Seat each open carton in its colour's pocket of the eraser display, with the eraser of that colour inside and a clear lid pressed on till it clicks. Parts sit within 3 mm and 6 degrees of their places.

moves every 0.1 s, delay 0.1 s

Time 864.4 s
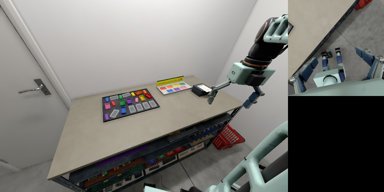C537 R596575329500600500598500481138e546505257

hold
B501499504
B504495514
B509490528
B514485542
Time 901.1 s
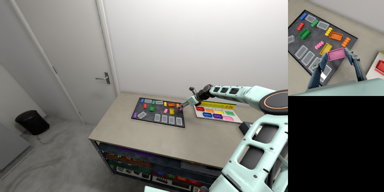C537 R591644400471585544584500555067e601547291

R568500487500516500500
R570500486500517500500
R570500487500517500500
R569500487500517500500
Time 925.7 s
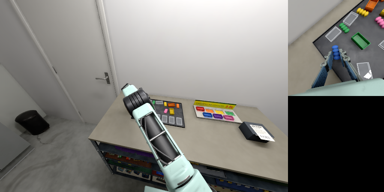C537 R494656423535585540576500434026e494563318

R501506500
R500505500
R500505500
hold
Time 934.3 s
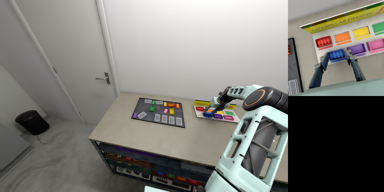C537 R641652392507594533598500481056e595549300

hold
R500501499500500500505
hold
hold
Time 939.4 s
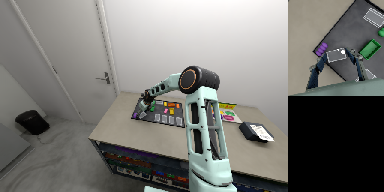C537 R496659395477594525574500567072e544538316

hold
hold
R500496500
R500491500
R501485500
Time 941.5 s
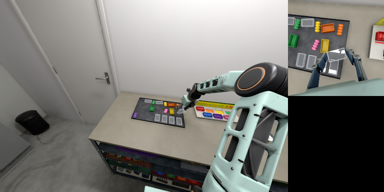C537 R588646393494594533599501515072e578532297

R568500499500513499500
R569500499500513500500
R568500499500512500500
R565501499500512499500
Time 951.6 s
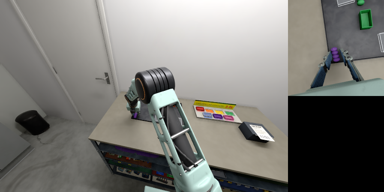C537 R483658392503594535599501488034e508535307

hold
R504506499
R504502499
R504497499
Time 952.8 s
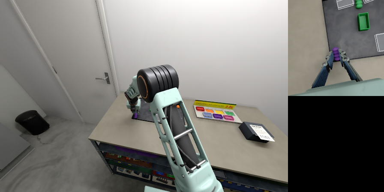C537 R484654391504593537599500488024e507532303

R497504486518500497500
R498506488516500498500
R499508492510500499500
R500507498504500499500
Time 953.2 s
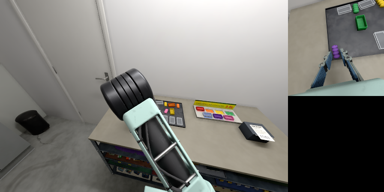C537 R483656387506582556599501489034e488533289

R501509500
R500508500
R500506499
R500503500
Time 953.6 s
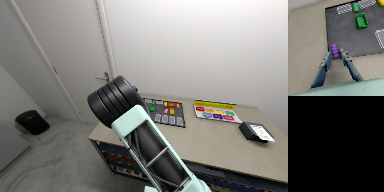C537 R483659387507582557599500489034e485536289

hold
R500501500
hold
hold
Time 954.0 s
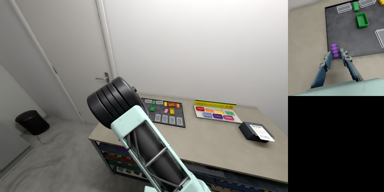C537 R483660387507582557599500489034e484536289

R500500500500500500488
hold
hold
hold
R500499500
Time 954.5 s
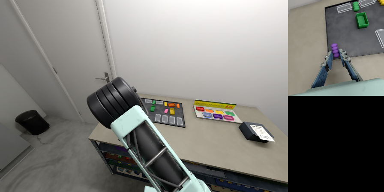C537 R483660387507582557599500489026e484536289

R500496500
R500492500
R501489501500497500500
R502489502500493500500
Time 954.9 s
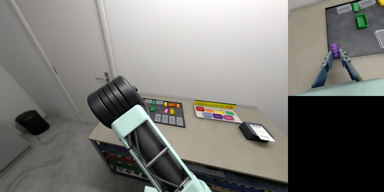C537 R483657387506582557599500489026e487534288

R504494503500487500500
R506498505500481500500
R508500506500474500500
R509500507500470501500e558490530
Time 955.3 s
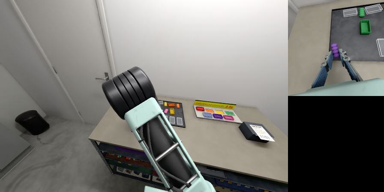C537 R485655388494582557599499512026e500529294

R510499508500469501500e561494529
R509498507500471501500e554499524
R508498507500470500500e540504520
R509500507500469500500
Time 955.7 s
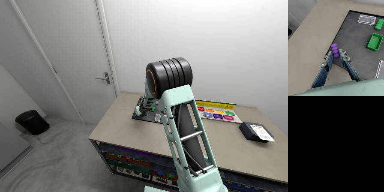C537 R489655391469582549584500554026e521528305

R510501506500467500500
R511501506500467500500
R511502506500469499500
R509503505500472499500
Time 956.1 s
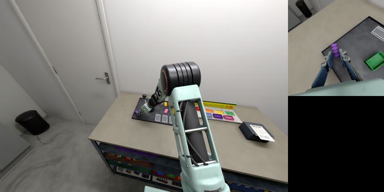C537 R493655394450582528550500587026e527536314

R508505504500477500500
R505506503500484501500
R503506502501490500500
R500505501
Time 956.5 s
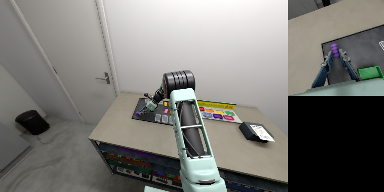C537 R496657396444582512521501598026e530544320

R500504500
R500505500
R500504500
hold
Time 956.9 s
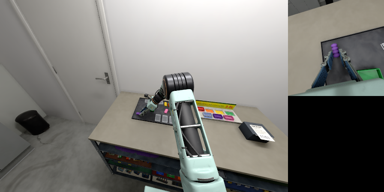C537 R496659396444582511519500598026e530545321

hold
R500500500500500500511
hold
hold
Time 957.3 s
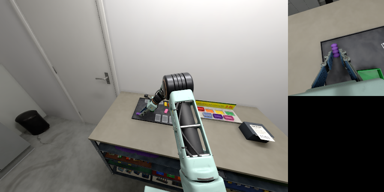C537 R496660396444582511519500598033e530545321

hold
hold
R500495500
R500489500
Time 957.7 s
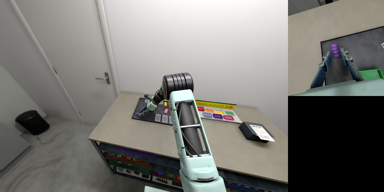C537 R496659396444582511519500598037e530544320

R500483499
R500479499
R499479500500503500500
R499483501499506499531
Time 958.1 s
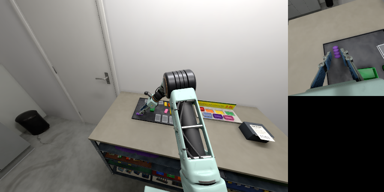C537 R496651396444582513521500598037e529540317

R498489501499512498500
R497495501499520497500
R496499501498527496500
R496500501497532495500
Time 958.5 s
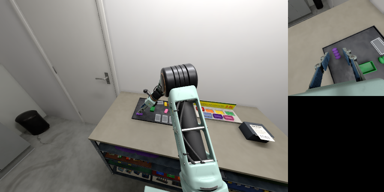C537 R495648396453585525547500588068e523533310

R495501501496534495500
R494501501496535496500
R495501501495535496500
R495501501495535497500
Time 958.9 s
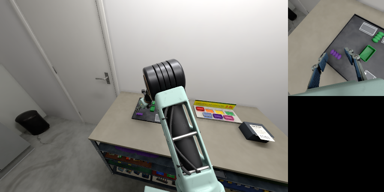C537 R493648397472588538581500559068e513530303

R495501501494535498500
R495502501494534498500
R496504501495533499500
R496506500495530499500e452540489
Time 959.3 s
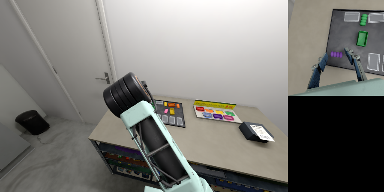C537 R491649397497593538600500506068e486540294

R498508500496523500500e455547492
R498509500498515500500e457554492
R499506501499508500500e471542494
R498503501e487522497
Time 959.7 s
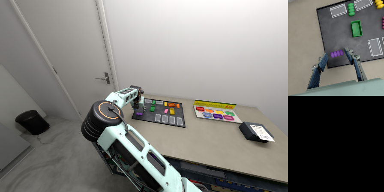C537 R490652397507594533598500481068e469560291

R501502501e496508499
hold
hold
hold
R501507501500499500500
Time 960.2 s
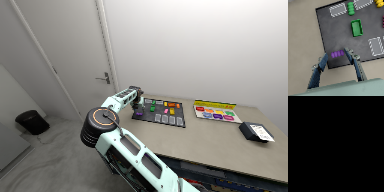C537 R490652397507594533598500481068e468562291

R502514501501498500500
R502516501
R502513500500499500500
R500509500
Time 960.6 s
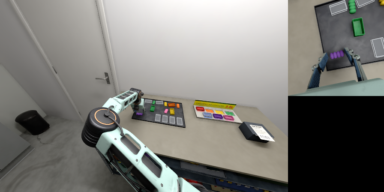C537 R491657397506594534598500483068e468564292

R500505501500500500485
hold
hold
hold
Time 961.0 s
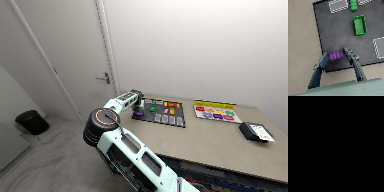C537 R491659398506594534599500483058e468565293

R500499500
R500496500
R500491500
R501485500
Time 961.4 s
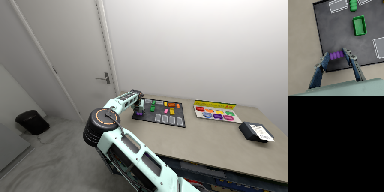C537 R491658397506594534599500483056e468564292

R504481499
R513479499
R525480499
R541484498
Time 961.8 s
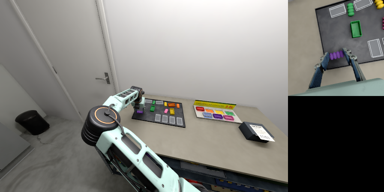C537 R495650397506594534599500483056e470558292

R552490497
R562495497
R566498496500501500500
R567500496
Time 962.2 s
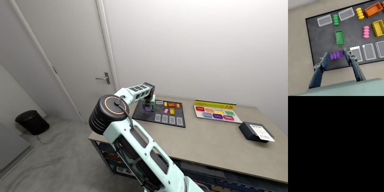C537 R518646396505594534599500483056e479551298

R568500496
R568500497
R566500497
R567500496
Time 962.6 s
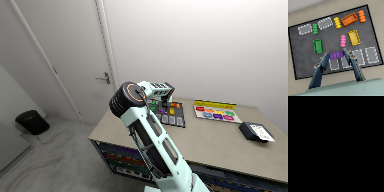C537 R547646394505594534598501482056e494547309

R567500496
R567500496
R568500497
R567499497500501500500e543508520
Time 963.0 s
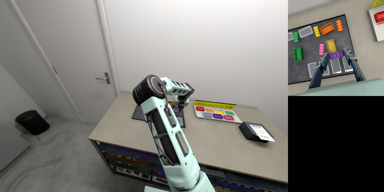C537 R577646393505594534598501482056e513547318

R567499497e543511518
R567500496
R569500496
R568500496501501499500
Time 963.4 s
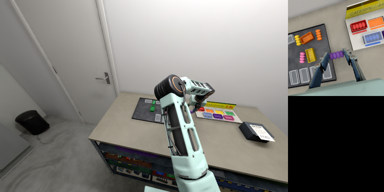C537 R606646391505594533598501482056e534552326

R567499497
R566499497
R568500496
R565502496
